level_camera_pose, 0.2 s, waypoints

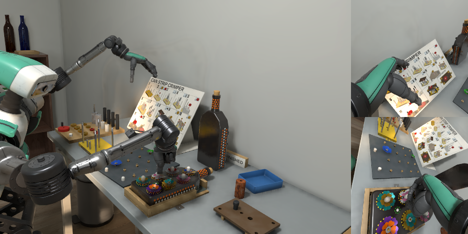R -32 484 919, 1 100 1, -5 -1 100, 0, tips 17 41 105, 19 51 106, 6 44 63, -10 42 56, -22 41 51. L -140 260 1438, 28 93 -23, -92 19 -34, 96, tips 15 12 123, 21 -106 124, 4 -106 125, -13 -107 122, -28 -104 102. Base. Camera 555, 1 30 95, 100 -4 0
R492621480501600501495499600000t500500500i500500500m500500500r500500500l500500500 L465565609528593477408519466096t500500500i500500500m500500500r500500500l500500500 B500500500

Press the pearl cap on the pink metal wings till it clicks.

R492621480501600500495500600000t501504495i501497496m500499504r500499504l500500502
